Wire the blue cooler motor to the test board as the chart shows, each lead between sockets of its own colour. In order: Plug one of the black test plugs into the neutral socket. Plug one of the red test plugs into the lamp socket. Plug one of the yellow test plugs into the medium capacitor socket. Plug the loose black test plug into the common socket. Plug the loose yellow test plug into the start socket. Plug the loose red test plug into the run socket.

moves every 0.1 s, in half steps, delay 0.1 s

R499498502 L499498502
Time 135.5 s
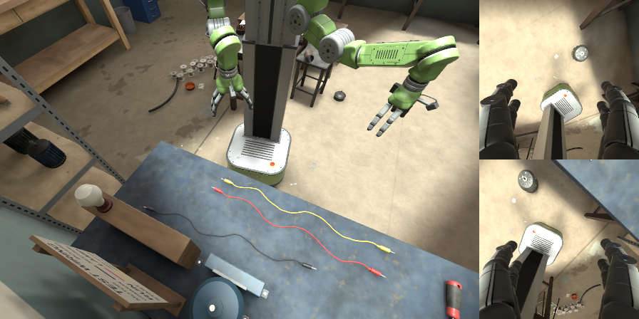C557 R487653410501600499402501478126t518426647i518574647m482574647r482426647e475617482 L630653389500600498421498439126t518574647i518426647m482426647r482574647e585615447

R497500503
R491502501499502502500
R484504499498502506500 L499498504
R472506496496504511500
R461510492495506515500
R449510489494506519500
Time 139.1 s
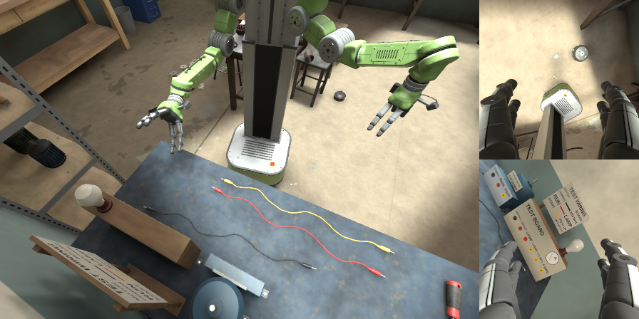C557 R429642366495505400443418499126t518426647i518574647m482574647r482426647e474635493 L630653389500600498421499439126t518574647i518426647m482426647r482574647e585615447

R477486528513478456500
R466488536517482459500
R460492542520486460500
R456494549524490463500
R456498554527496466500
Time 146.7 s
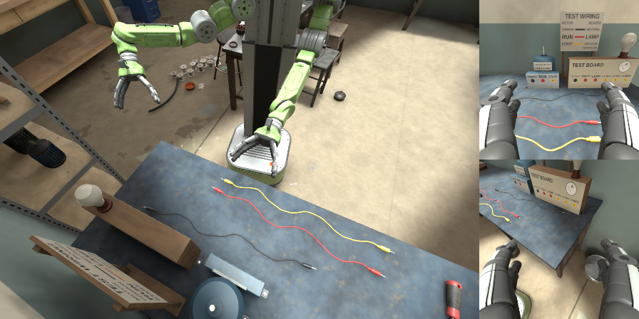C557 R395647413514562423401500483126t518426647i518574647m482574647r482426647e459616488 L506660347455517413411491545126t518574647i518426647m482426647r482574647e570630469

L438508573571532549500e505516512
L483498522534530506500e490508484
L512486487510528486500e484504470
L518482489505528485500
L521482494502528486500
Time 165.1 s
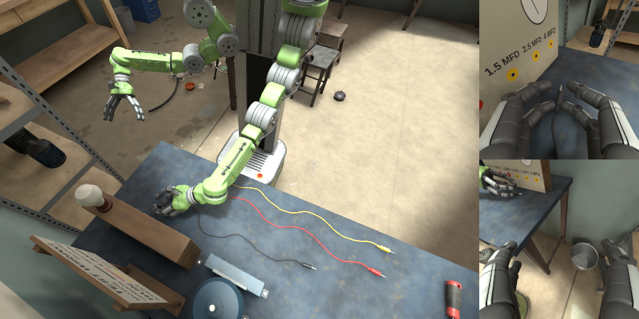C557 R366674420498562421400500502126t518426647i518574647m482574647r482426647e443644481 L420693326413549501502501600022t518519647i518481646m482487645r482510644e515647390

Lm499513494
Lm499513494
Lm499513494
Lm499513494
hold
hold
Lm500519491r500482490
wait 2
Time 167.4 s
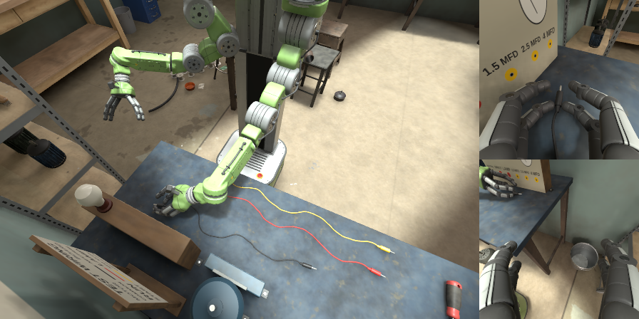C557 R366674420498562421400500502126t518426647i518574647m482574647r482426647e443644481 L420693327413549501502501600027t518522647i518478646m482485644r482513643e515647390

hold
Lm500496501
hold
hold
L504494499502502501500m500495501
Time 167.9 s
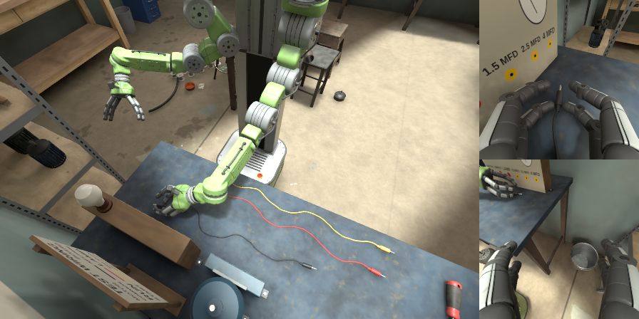C557 R366674420498562421400500502126t518426647i518574647m482574647r482426647e443644481 L420693327413549501502501600028t518522647i518478646m482484644r482513643e515647390

L504488499502508501500
L506488495500520500500m500496501r500502501
L508494494500530500500r500506502
L507498496500524500500r500507502
L504506499m500499501r500506502
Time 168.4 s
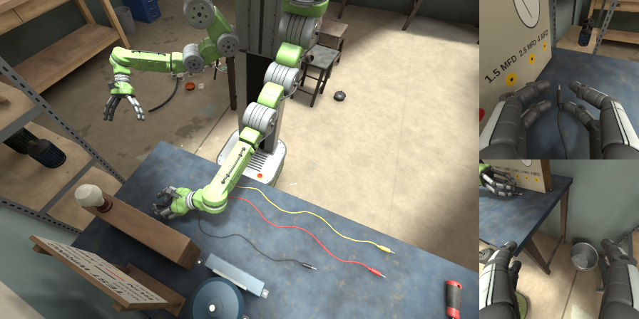C557 R366674420498562421400500502126t518426647i518574647m482574647r482426647e443644481 L421692326414548517519500598028t518522647i518478646m482479646r482518645e512638380

L503510503m500499501r500504501
L503506503500500500500r500503501
hold
Lm500498501
Lr500503501
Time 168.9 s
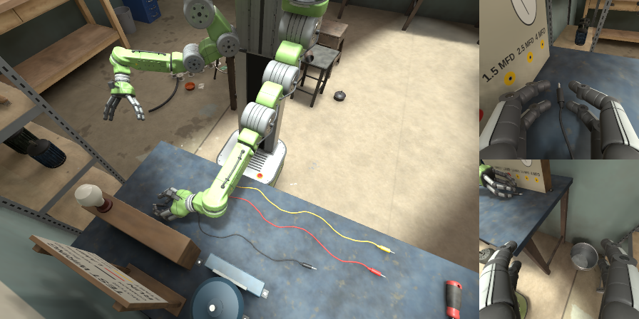C557 R366674420498562421400500502126t518426647i518574647m482574647r482426647e443644481 L421693326414548517520500598028t518522647i518478646m482479646r482520646e511637378

hold
Lr500503501
hold
Lm500497501r500504501
L501498504r500504502
L500490506502496499500
L499488510501488498500m500497501
L498492512500482500500m500500499r500499500
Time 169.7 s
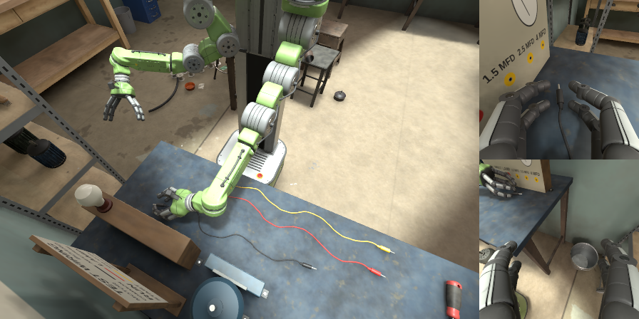C557 R366674420499562421400500502126t518426647i518574647m482574647r482426647e443644481 L421692327414549513514499599028t518522647i518478646m482477647r482524648e513639382

L499500510500486500500m500501499r500498499
L501506504
L502510501
L502510501
L502506501
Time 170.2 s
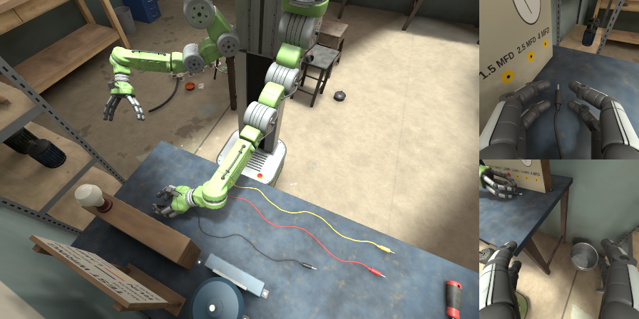C557 R366674420498562421400500502126t518426647i518574647m482574647r482426647e443644481 L420693327413549509510499600028t518522647i518478646m482478646r482523647e514643385

Lm500500501
hold
hold
L501506502500500500500m500514498r500486499
Lm500520492r500484496
Lm500518493r500486497
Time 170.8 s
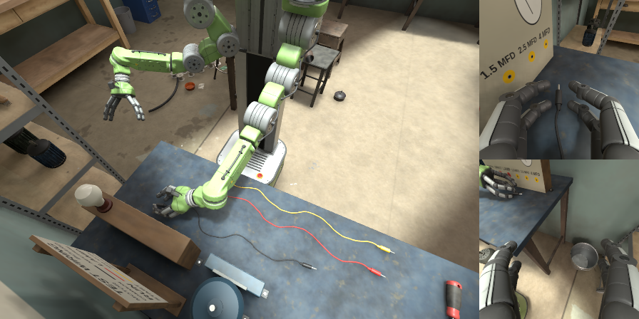C557 R366674420498562421400500502126t518426647i518574647m482574647r482426647e443644481 L420693327413549509510499600028t518522647i518478646m482488645r482517647e514643385

Lm500511494r500490497
Lm500507496r500493498
Lm500509495
Lm500510494
Lm500509495r500494498
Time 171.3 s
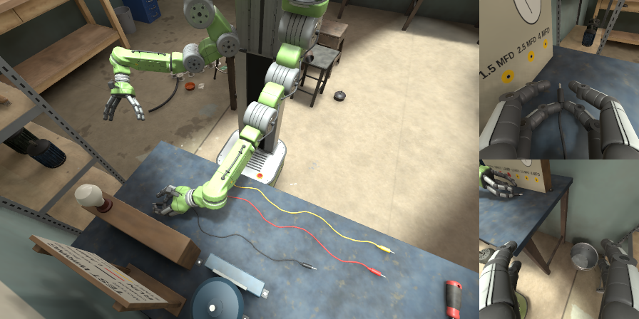C557 R366674420498562421400500502126t518426647i518574647m482574647r482426647e443644481 L420693327413549509510499600027t518522647i518478646m482497639r482515646e514643385

Lm500507496r499494498
Lm500506497r499494498
L503506503r498493498
Lm500505498r498493498
Lm500511494r500491499
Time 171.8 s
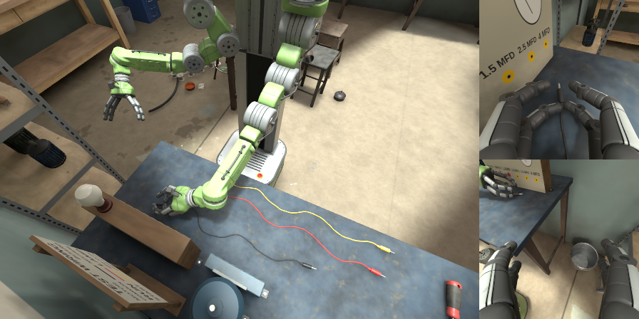C557 R366674420498562421400500502126t518426647i518574647m482574647r482426647e443644481 L420693327413549509510499600027t518522647i518478646m482497639r482515646e514643385

L503506503500500500500m500517488r500481491
hold
Lm500515489r500480490
Lm500514491
hold
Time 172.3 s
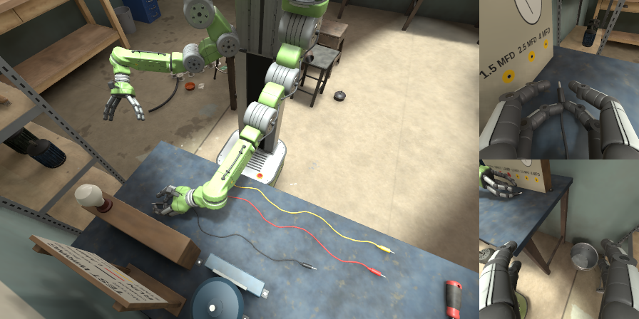C557 R366674420498562421400500502126t518426647i518574647m482574647r482426647e443644481 L420693327413548509509499600027t518522647i518478646m482499638r482515646e514643385

hold
Lm500513492
Lr499480491
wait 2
Lt500499500i500501500m500486509r500499500
Lt500497500i500503500m500478510r500505501
Lm500475510
Li500502500m500485504r500507501
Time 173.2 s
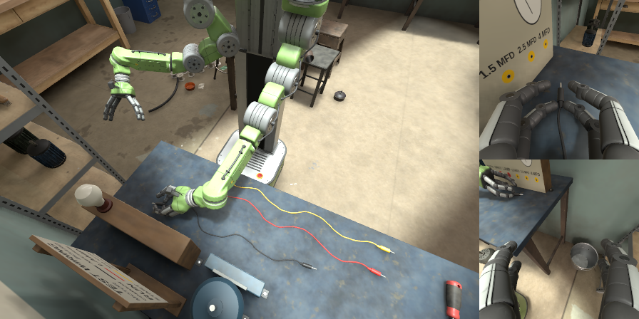C557 R366674420498562421400500502126t518426647i518574647m482574647r482426647e443644481 L420693327413548509509499600023t518519647i518481646m482484646r482517646e514643385

hold
Lr500505501
hold
Lm500493502
hold
L501502502500498500500
L501496504500496500500m500493502r500502501
L500492508501490498500
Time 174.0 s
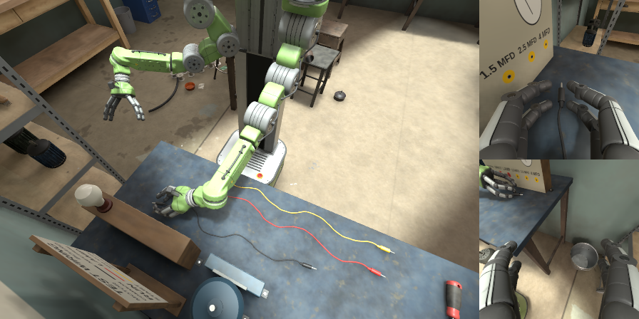C557 R366674420498562421400500502126t518426647i518574647m482574647r482426647e443644481 L420692327413548507508500600022t518519647i518481646m482479647r482522647e514644387

L498492512500480500500r500499500
L498496512499478502500m500503499r500497499
L501504509499486502500m500505498
L501508504
L502512501m500503499r500499500
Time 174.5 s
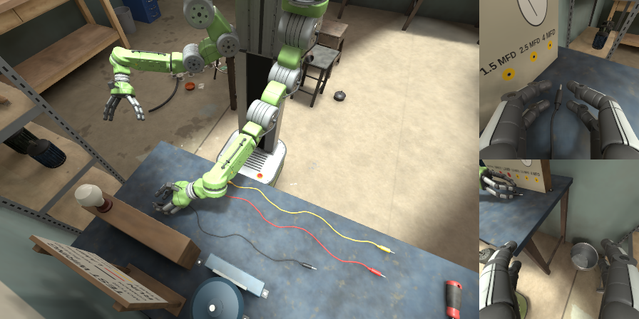C557 R366674421498562421400500502126t518426647i518574647m482574647r482426647e443644481 L420692329413548496495500600022t518519647i518481646m482479647r482520647e517649395

hold
L502508501
L501510502
Lm500501501
Lr500498500
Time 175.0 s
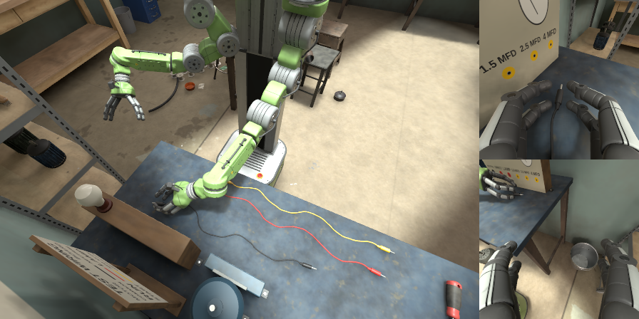C557 R366674420498562421400500502126t518426647i518574647m482574647r482426647e443644481 L419693329412548496495500600022t518519647i518481646m482481646r482520647e516649394

L501510502501500498500
hold
hold
L501502502500504500500r500497500
L501494502501508498500
L500492500501518498500
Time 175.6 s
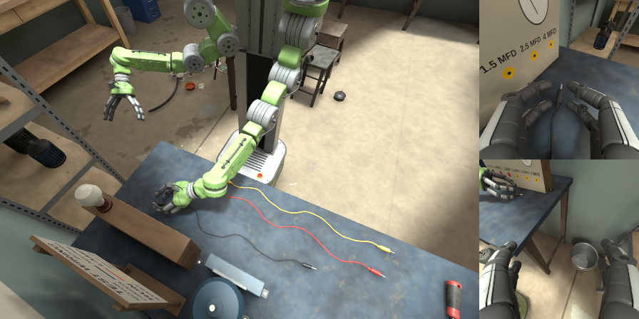C557 R366674420498562421400500502126t518426647i518574647m482574647r482426647e443644481 L420692329413549498497500600022t518519647i518481646m482481647r482518647e516648393

L499494498500526500500r500500499
L501500498500520500500r500501500
L502506499500510500500
L504508501
L503510503
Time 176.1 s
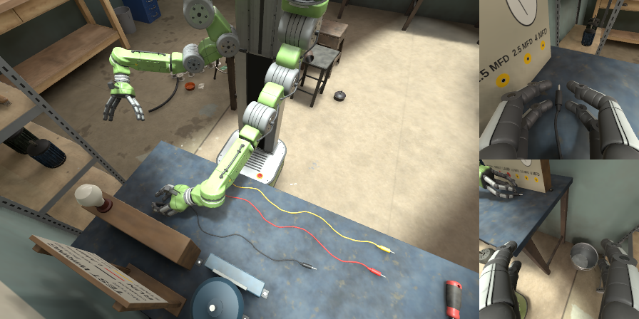C557 R366674420498562421400500502126t518426647i518574647m482574647r482426647e443644481 L419693328413549510511500599022t518519647i518481646m482482647r482518647e513643386

Lm500498499
Lr500501500
Lm500498500
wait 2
Lm500516495r500482494
Lm500517494r500481493
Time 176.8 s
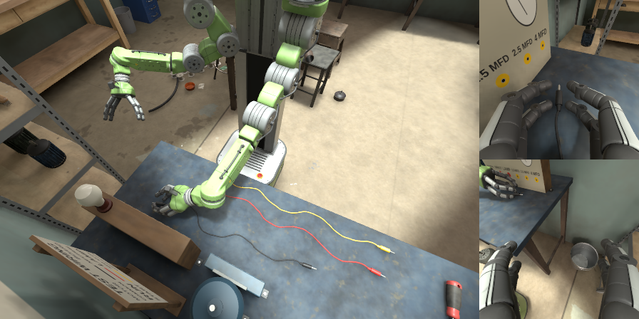C557 R366674420498562421400500502126t518426647i518574647m482574647r482426647e443644481 L419693328413549510511500599022t518519647i518481646m482482646r482517646e513642385

Lm500516495r500483493
Lm500509497r500492496
Lm499508497r500491496
Lm499507497r500490495
Lm499507497r500489495
